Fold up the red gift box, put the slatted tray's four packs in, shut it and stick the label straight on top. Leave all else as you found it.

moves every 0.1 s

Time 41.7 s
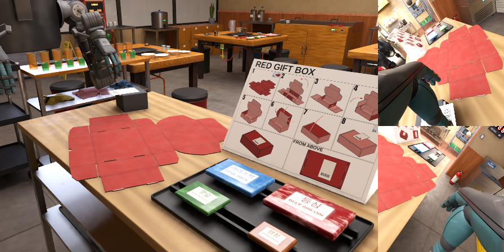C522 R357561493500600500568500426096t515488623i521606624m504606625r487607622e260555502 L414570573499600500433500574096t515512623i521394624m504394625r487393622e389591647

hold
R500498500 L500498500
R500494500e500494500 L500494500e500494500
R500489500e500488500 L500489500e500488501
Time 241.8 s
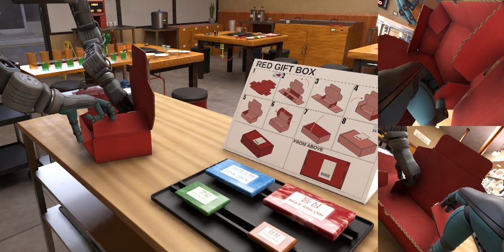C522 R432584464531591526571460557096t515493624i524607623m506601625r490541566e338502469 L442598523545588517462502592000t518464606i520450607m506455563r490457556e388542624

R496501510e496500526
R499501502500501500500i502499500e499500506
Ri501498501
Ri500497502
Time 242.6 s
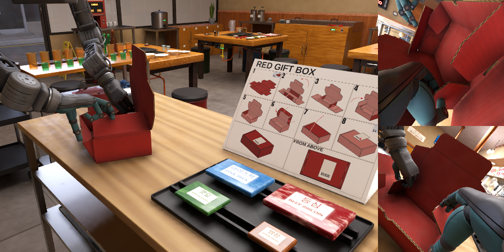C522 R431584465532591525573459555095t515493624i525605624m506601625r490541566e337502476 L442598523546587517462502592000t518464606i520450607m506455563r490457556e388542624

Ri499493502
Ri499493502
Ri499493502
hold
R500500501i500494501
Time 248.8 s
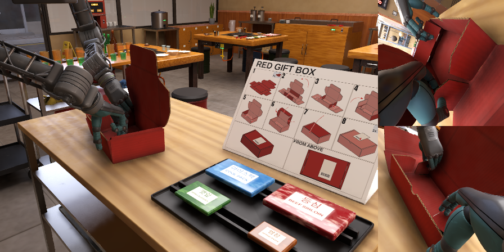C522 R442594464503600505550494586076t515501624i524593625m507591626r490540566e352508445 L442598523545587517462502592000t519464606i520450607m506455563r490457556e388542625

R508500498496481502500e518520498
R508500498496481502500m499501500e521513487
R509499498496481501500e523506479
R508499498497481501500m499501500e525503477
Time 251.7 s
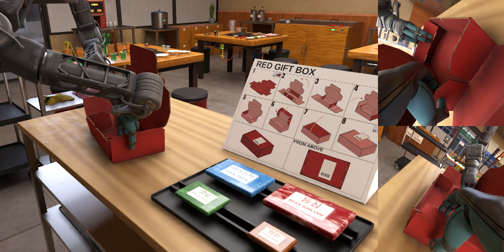C522 R455594465491598516452481585063t516515624i524593625m506593625r490540566e394519424 L442598523545587517462502592000t519464606i519450607m506455563r490457556e388542625

R500500500503500502500t499503500
R500502499502500501500t500499500i500499500m500499500
R501505498t500505499i500496500m500496500r500500499
R502506498r500501498
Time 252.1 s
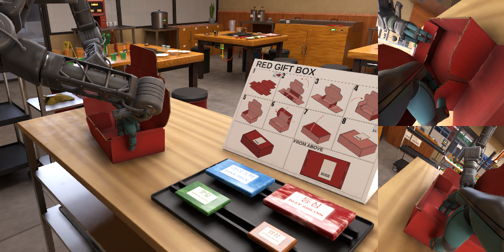C522 R455595465489598519452478585058t515518624i524591625m506591625r490540566e395519425 L442598523545587517462502592000t519464606i519450607m506455563r490457556e388542625

R502506497i500496500m500496500
R502505497499500499500t500504500i500496500m500495500r500500498
hold
Rr500499499
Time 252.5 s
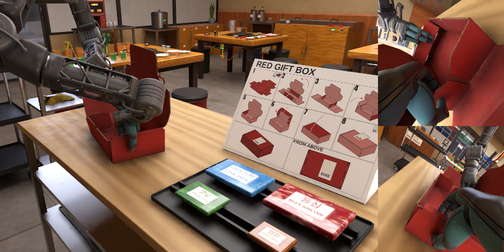C522 R455596465490598519451479585052t516523624i524590625m506590625r490541563e395520425 L442598523545587517462502592000t519464606i519450607m506455563r490457556e388542625

hold
hold
hold
R500500499501501501500 Lt500481489i504517487
R499498501503500502500t500496500i499496500r500499501
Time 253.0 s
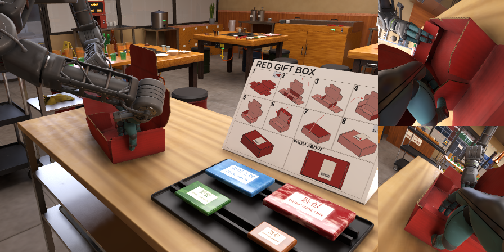C522 R455596465490598519451479585052t516523624i524590625m506590625r490541562e395520425 L442598523545587517462502592000t519464606i519450607m506455563r490457556e388542625

R498496503504500503500t500490501i500495500m500495500r500500502
R498494504504500503500t500488500r500500503
R498494504505500503500t500490500i500497500
R498494504506500503500t500495500m500498500
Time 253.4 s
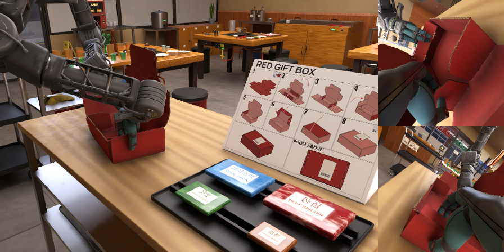C522 R454594466486596524452472583058t515512624i524585625m506585625r490541565e396520426 L442598523545587517462502592000t519464606i519450607m506455563r490457556e388542625

R498494503506501504500
R498494503505501504500
R499497502503500502500t500502500
hold
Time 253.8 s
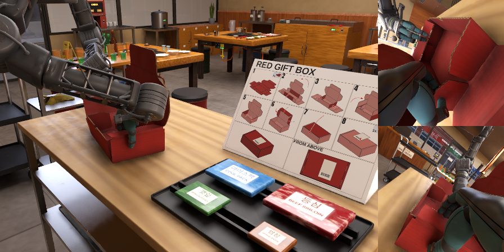C522 R453592468482593532454463581063t515506624i524584625m506584625r490541566e397521426 L442598523545587517462502592000t519464606i519450607m506455563r490457556e388542625

R500500501t500505500
hold
Rt500502500i500495500
R501500499502500501500
R502499497504500502500t499501500i500495500
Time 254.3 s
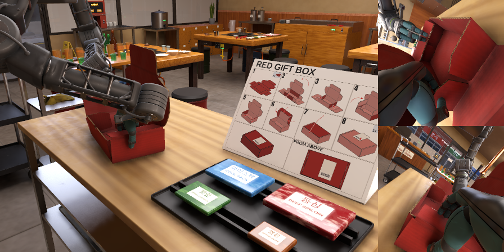C522 R453592468481592533454462580062t516506624i524581625m506584625r490541566e397521426 L442598523545587517462502592000t519464606i519450607m506455563r490457556e388542625

R502499496t500510500i500498500m500497500
R501500497501500501500r500500499
R501501498t500510500i500497500m500496500r500500498
R501501498i500496500m500496500
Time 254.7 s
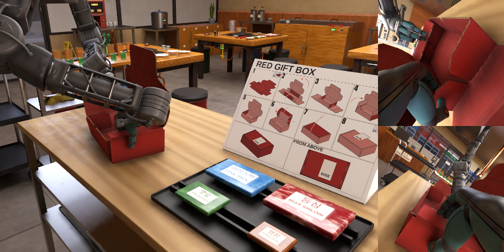C522 R454591467480591536455458579056t515510624i524580625m506582625r490541565e399522427 L442598523545587517462502592000t519464606i519450607m506455563r490457556e388542625

R501500498t500507500i499495500r500500498
R501500498t500507499i499495499m500496499
R502500497t500507499m500496499
Rt500507500i500496500
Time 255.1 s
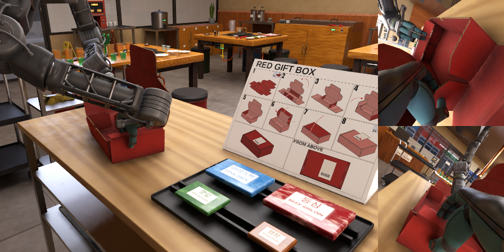C522 R455592466480591536455458579047t515515624i523576625m506578625r490541563e399522426 L442598523545587517462502592000t519464606i519450607m506455563r490457556e388542625

R501501498499500500500t500506500i500496500m500496500
R501501498498500499500t500506500i500496500
R501501498497500498500t500506499i500495500m500496500
R501501499497500498500t500506499m500496500
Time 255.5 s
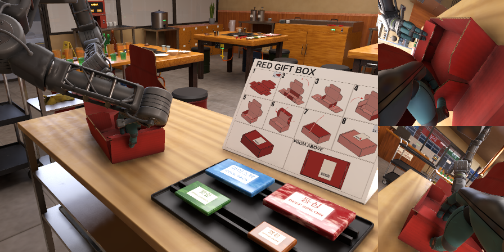C522 R455592465480592535455460580042t515517624i523573625m506575625r490541563e399521426 L442598523545587517462502592000t519464606i519450607m506455563r490457556e388542625

R501502499495500497500t500506499i500495499m500495499
R501503499493500496500i500495499
R501506499492500495500t500505499i500496499m500495499 Lt499481488i504517486
R501507498491500495500
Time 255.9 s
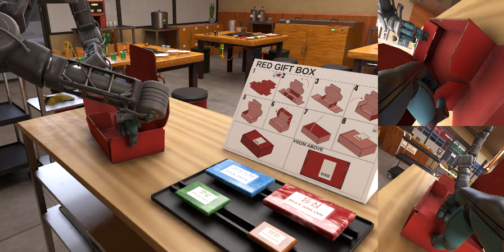C522 R455593465485595526453470583037t516522624i524573625m507575625r490541563e397520425 L442598523545587517462502592000t519464606i519450607m506455563r490457556e388542625

R501507497492500496500t500502500
R501506497494500497500
R501507497
Rm499495500
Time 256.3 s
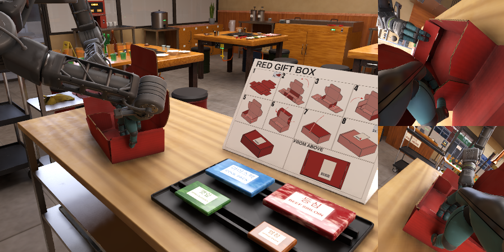C522 R456594464489597520452477585036t516524623i524574625m507576624r490541563e396519424 L442598523545587517462502592000t519464606i519450607m506455563r490457556e388542625

hold
hold
hold
hold
hold
hold
hold
hold
hold
hold
hold
hold
hold
hold
hold
Lt498482489
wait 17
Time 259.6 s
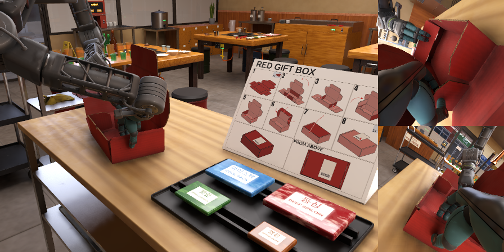C522 R456594464489597520452477584036t516524624i524575625m507576624r490541563e396519424 L442598523545588517462502592000t518464606i519450607m506455563r490457556e388542625

R500509498494500497500
R500510499491500495500
R499511499489500493500
R499513499487501493500
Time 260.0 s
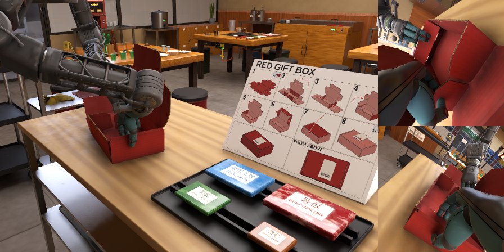C522 R456594464494599512450487586037t516524624i524575625m507577624r490541563e394518424 L442598523545588517462502592000t518464606i519450607m506455563r490457556e388542625

R499514499485501492500i499494500
R500515498485500491500
R500516497489500493500
hold
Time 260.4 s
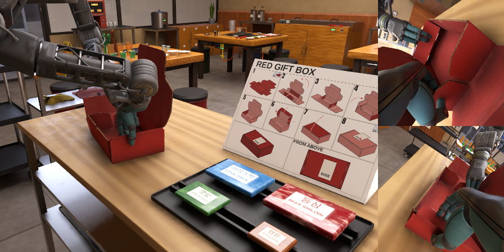C522 R455593465500600500450500586037t516523624i524575625m507575622r490541563e391516423 L442598523545588517462502592000t518464606i519450607m506455563r490457556e388542625

hold
R502514494501501501500
R502512494506501504500
R502511494509501505500
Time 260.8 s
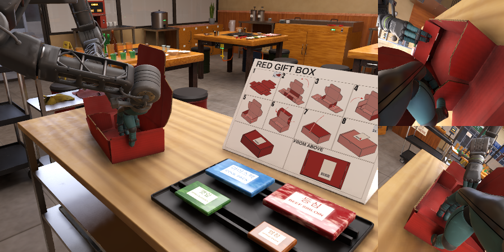C522 R455594465496600507450492586037t516523624i524575625m507575622r490541563e393517423 L442598523545588517462502592000t518464606i519450607m506455563r490457556e388542625

R501510495510501506500
R501510495511501507500
R501511496512500507500
R501512496512500507500
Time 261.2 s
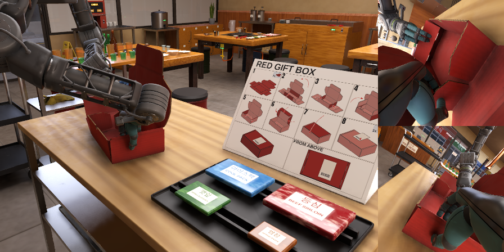C522 R455595465484594529453467582037t516523624i524575625m506576624r490541563e398520425 L442598523545588517462502592000t518464606i519450607m506455563r490457556e388542625

R501513497511500507500
R500512498506500505500
R499512499
R498512500
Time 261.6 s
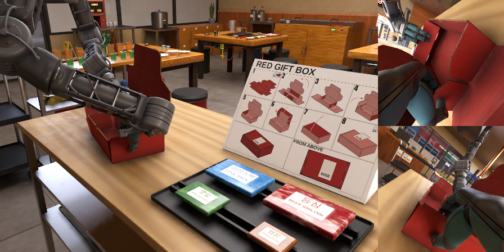C522 R456596465480590538454457578038t516523624i524576625m506576625r490542561e402523427 L442598523545588517462502592000t518464606i519450607m506455563r490457556e388542625

hold
R498512500499501501500
hold
hold
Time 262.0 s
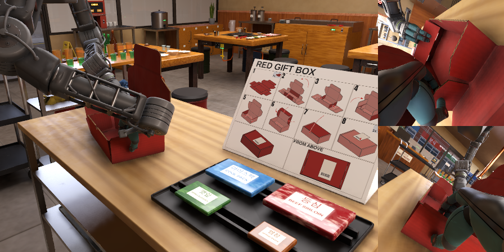C522 R456596465480590538454457578038t516523624i524576625m506576625r490542561e402523427 L442598523545588517462502592000t518464606i519450607m506455563r490457556e388542625

R498512501494501499500
R497513503490501496500
R496513504487501495500
R496513504486500494500
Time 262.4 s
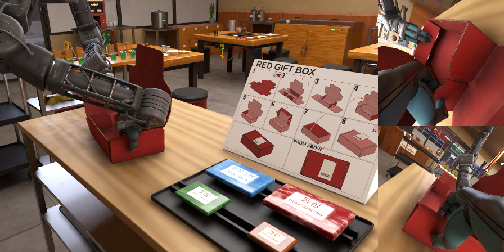C522 R455596465485595528453469582040t516523624i524576625m506578625r490541561e399521426 L442598523545588517462502592000t518464606i519450607m506455563r490457556e388542625

R496513504486500494500
R496513502487501494500
R497513501491501495500
R498513499494500497500
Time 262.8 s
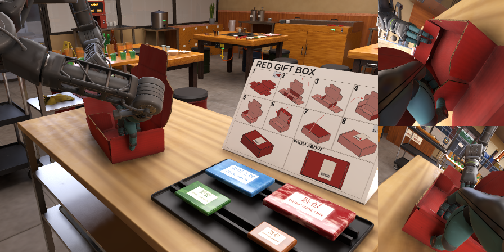C522 R455596466491598517451480585042t516520624i524576625m506578624r490541563e395519425 L442598523545588517462502592000t518464606i519450607m506455563r490457556e388542625

hold
hold
R499510496499500500500
R500507494502500502500
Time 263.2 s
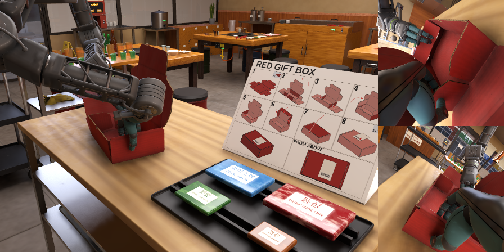C522 R455596466490598518451479585042t516520624i524577625m506578625r490541563e396519425 L442598523545588517462502592000t518464606i519450607m506455563r490457556e388542625

R501504493504501503500r500500499
R502502493506500504500
R502503493508500505500r500500499 Lt498482489i504518485
R502504493509500505500r500500499
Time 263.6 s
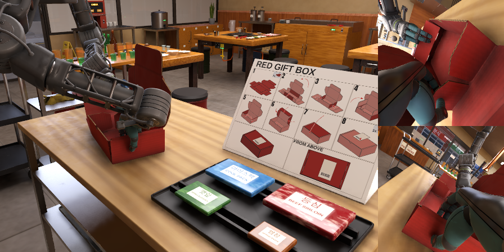C522 R455596465483593531454464581040t515522624i524577626m506577626r490541561e399521426 L442598523545588517462502592000t517464606i520450607m506455563r490457556e388542624

R501506495506500503500
R501508497i500492499r500500499
R500510497499500501500
R500511497
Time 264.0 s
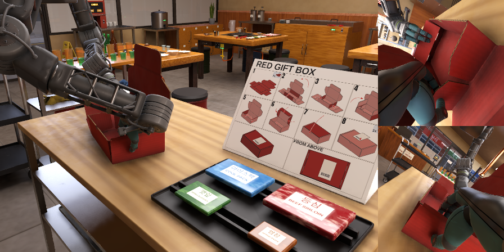C522 R456596465481592535454460579040t516522624i524577626m506577626r490543559e401522427 L442598523545587517462502592000t517464606i520450607m506455563r490457556e388542624

R499512499498501501500r500499500
R498512500
R497512501497501501500
R497512502
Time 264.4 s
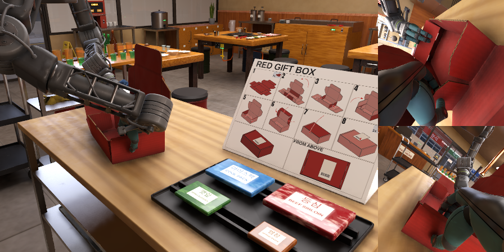C522 R456597465482592534454462580040t516522624i524577625m506577625r490543558e401522427 L442598523545587517462502592000t517464606i520450607m506455563r490457556e388542625

R497512502
Rr500499501
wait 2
R497505501499500501500
R498498501501500502500
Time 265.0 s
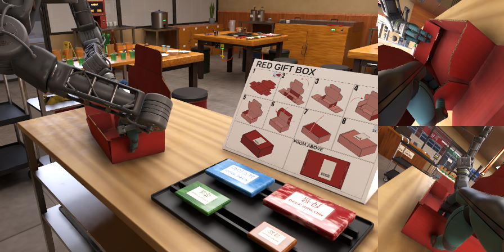C522 R455596465482592534454461580040t515520624i524575625m506576625r490542558e400522427 L442598523545587517462502592000t517464606i520450607m506455563r490457556e388542625

R499494499507500505500
R500493497512500508500t500506499i499495499m500497499e514503502
R502499498510500506500e516501500
R501506499504500503500t500508499i500497500m500497500
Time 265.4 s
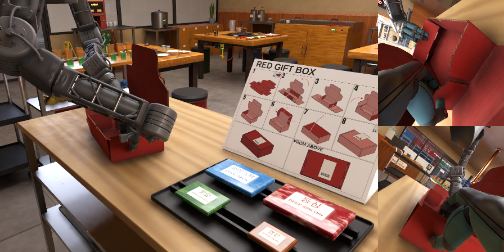C522 R455594465475586545458448574037t515520624i524572625m506572624r490542559e405523427 L442598523545587517462502592000t517464606i520450607m506455563r490457556e388542625

R500510500t500507499i500498500
R499511502499500500500m500498500
R498510503m500497499
Ri499494499
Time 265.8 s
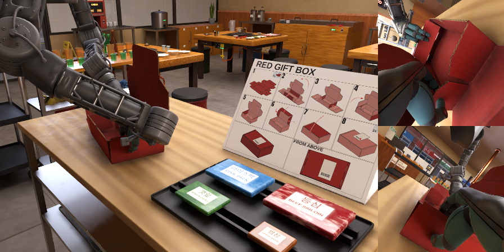C522 R456596464474585546458448574036t516523624i524574625m506574625r489543558e406523427 L442598523545587517462502592000t517464606i520450607m506455563r490457556e388542625

Rt500503500
hold
Ri500495500m500497500
R497510503t500501500i500498500m500499500
R497511503t500499500i500501500m500501500
R497511504498500500500t500497500i500503500m500503500
R496511505497500500500t500495500i500504500m500505500
R495511506496500500500t499486500i499510500m500511500r500500503
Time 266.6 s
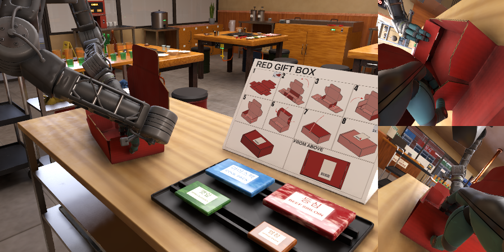C522 R456596464476586545456449574043t516520624i524578625m506577625r489544557e405523427 L442598523545587517462502592000t517464606i520450607m506455563r490457556e388542625

R495511507496501501500t499489501i499511500m500511501r501496506
R494511508497500502500i499506500m500505501r501497507
R493512509497500502500i500501500r501497512 L500504504
Ri500498500r500498513
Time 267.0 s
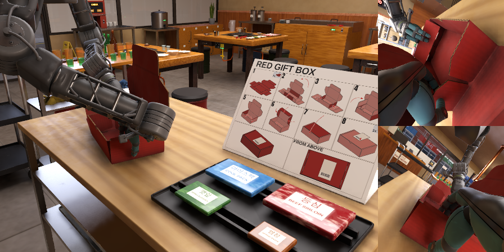C522 R456596465479588543456452576063t515509625i523587625m507587625r490541557e403523427 L442598523545587517461502592000t517464606i520450607m506455563r490457556e388542625

Rr500499514
Rr499500514
Rr499502513
Rr499502514
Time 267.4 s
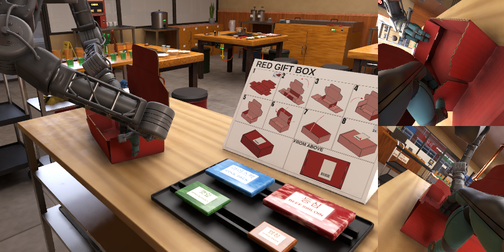C522 R456596464480588543456453577062t515509625i523585625m506586626r490538561e403522426 L442598522545587517461502592000t517464606i520450607m506455563r490457556e388542625

hold
Rt500503500i500495500m500495500r500502510
R492512511r500502505
R493512510t500503500i500495500m500495500r500502504
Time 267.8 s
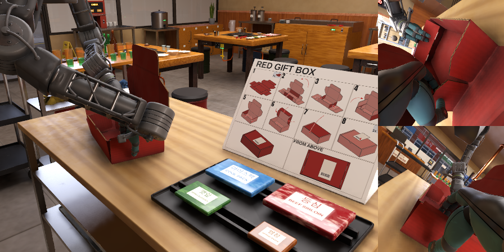C522 R456596464480588543457453577057t515511625i523582625m506582626r490538562e403523427 L442598523545587517461502592000t517464606i520450607m506455563r490457556e388542625

R493511510t500503500i500501500m500499500e505501501 Lt500482489
Rt500504500r500501506
R494511508497498502500
Rt500504500
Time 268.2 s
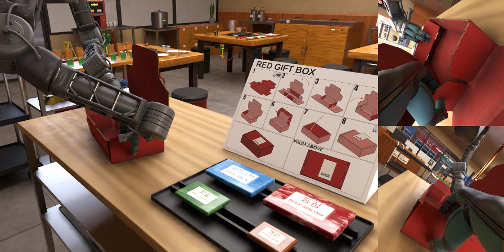C522 R456596464480588542456453577053t515514625i523583625m506582626r490540559e404522426 L442598523545587517461502592000t517464606i520450607m506455563r490457556e388542625

R494510508496499502500t500504500
R494510508496499501500t500504500
R494511508496499501500t500504500
R494511507496499501500t500504500
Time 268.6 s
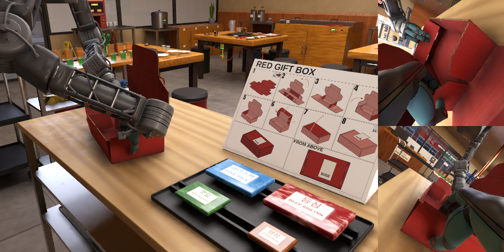C522 R456596464481590539455456578049t515519625i523583625m507582626r490540559e403521425 L442598523545587517461502592000t517464606i520450607m506455563r490457556e388542625

Rt500504500
R494511507496498502500t500504500
Rt500504500
Rt500504500
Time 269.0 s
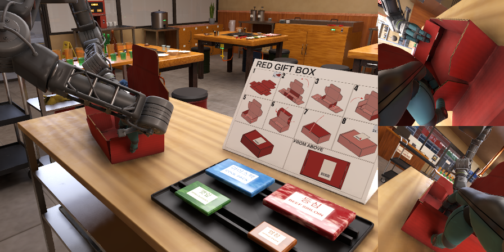C522 R456596464482591537455459579044t515524625i523584625m506582626r490540559e402521425 L442598523545587517461502592000t517464606i520450607m506455563r490457556e388542625

Rt500504500
Rt500506498i500497500m500496499
Rt500507498i500496500r500501505
Rt500507498i500496500m500495499
Ri500496500r500501504 Lt500486493i503514490
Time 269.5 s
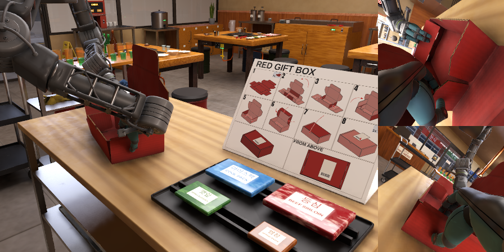C522 R456597464482591537454459579042t515525624i524583626m506582625r490540559e402521425 L442598523545587517462502592000t517464606i520450607m506455563r490457556e388542625

Lt500495498i501505497
Lt500501500i500499500
Lt500504500i500497500
Lt500506502i499495501
Lt499515500i497481500m500501505r500502504
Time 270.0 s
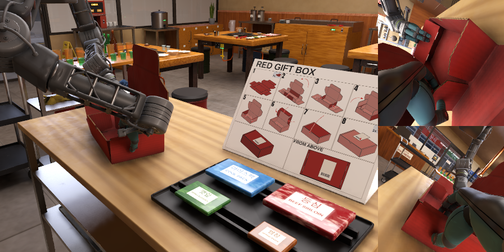C522 R456597464482591536454459579041t515525624i524582626m506581625r490541558e402521425 L443599523545587517462502592000t517467606i520448607m506455562r490457556e388542625

Lt500510500m500503508r500503506
Lt500504500m500500510r500502508
Lt501499500i500497500m500500509
Lm500500509r500500504
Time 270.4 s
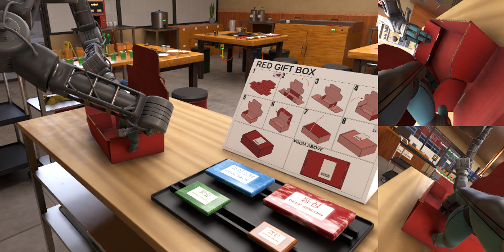C522 R456597464482591536454459579041t515525624i524582626m506581625r490541558e402521425 L442598522546587516462503592018t517476607i517430607m506456567r490460564e388542625

L498504506m500501512
L495498505m500500512
L490490503501499500500m499498511
L485481498499497500500m499496508
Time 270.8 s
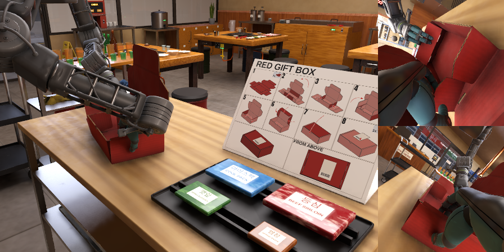C522 R456597465482591536454459579040t515525624i524581626m506580625r490542559e402521425 L441595522546587517461502592017t517476607i517431607m506457579r490460566e387542625

L483475495496493501500m500497503
L487480494493489501500m500500497
L491488496491486500500m500501493
L493494497490484500500
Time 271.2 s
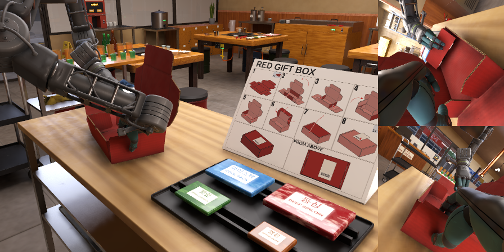C522 R456597465482592536453460579040t515525624i524580626m506579625r490542560e402520425 L436587520542589515448510585018t517476607i517431607m506456578r490460566e379543622

L494496497490484501500m500501498e481503489
L495497497490484501500m500501499e483502489
L495497497490484501500
L495497497490484501500
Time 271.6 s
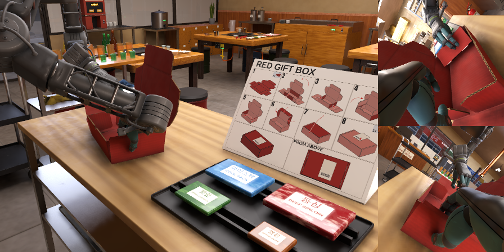C522 R456597465482592536453460579039t515525624i524580626m506579625r490542560e402520425 L433586518537592511429520568018t517476607i517431607m506457575r490460566e371544617

L496498498490484500500
L495498498491484500500
L495499498491484501500
L496498498490484501500
